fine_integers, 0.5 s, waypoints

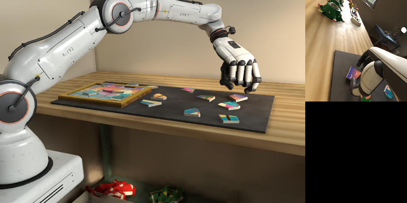R 641 -458 36, 0 0 -100, -54 -84 0, 31, tips 22 30 158, 23 103 160, 9 62 105, -14 57 94, -31 55 85. Camera -384 -570 309, 88 38 -29, 39 -92 -3
64057,-45763,3580,-30137,8819,-38,3136,2223,2985,15788,2279,10302,15977,893,6202,10540,-1381,5718,9357,-3054,5519,8505

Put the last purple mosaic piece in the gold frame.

64048,-45705,1136,-30168,8696,-6,3128,2226,3013,15786,2278,10316,15982,892,6233,10483,-1383,5722,9360,-3038,5560,8481
